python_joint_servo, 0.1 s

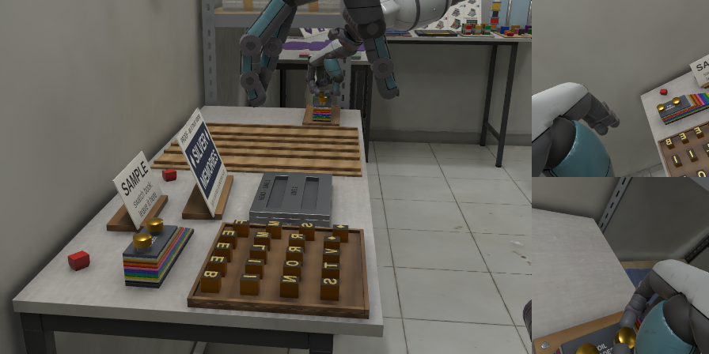R joints 96 83 -86 117 42 -73 92, 633 -528 66, 2 2 -100, 69 -73 0, 8, tips 24 36 133, 27 75 136, 9 54 80. L joints 61 95 -24 127 72 -70 50, 580 468 291, 0 0 -100, -98 -20 0, 119, tips 22 14 152, 30 -130 154, 6 -130 154. Torso joints 443. Base. Camera 545 1114 415, 14 -93 -34, -99 -15 0
right.servo_j([1.680, 1.441, -1.495, 2.038, 0.735, -1.283, 1.614])
right.gripper.move(0.008)
right.move_thumb(0.024, 0.036, 0.133)
right.move_index(0.027, 0.075, 0.136)
right.move_middle(0.009, 0.054, 0.080)
left.servo_j([1.057, 1.658, -0.416, 2.216, 1.258, -1.228, 0.872])
left.gripper.move(0.119)
left.move_thumb(0.022, 0.014, 0.152)
left.move_index(0.030, -0.130, 0.154)
left.move_middle(0.006, -0.130, 0.154)
torso.move(0.443)
base.move(0.000, 0.000, 0.000)

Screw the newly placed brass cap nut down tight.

right.servo_j([1.675, 1.471, -1.499, 2.042, 0.733, -1.178, 1.481])
right.gripper.move(0.009)
right.move_thumb(0.024, 0.035, 0.133)
right.move_index(0.027, 0.076, 0.135)
right.move_middle(0.009, 0.054, 0.083)
left.servo_j([1.058, 1.664, -0.418, 2.219, 1.260, -1.224, 0.875])
